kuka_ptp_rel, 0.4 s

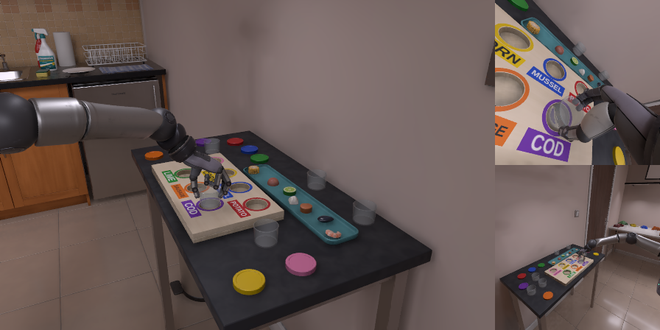R joints 102 19 58 59 80 53 -113, 689 -117 920, 0 0 -100, 95 -30 0, 42, tips 13 11 105, 20 67 105, 5 63 105, -9 36 47. Torso joints 757. Base. Camera 437 -885 1336, 38 84 -40, 91 -42 -2

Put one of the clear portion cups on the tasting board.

PTP_REL {A1 -1.04, A2 -0.28, A3 -0.44, A4 -0.40, A5 -0.59, A6 -0.94, A7 0.69}
GRIP(27.3)
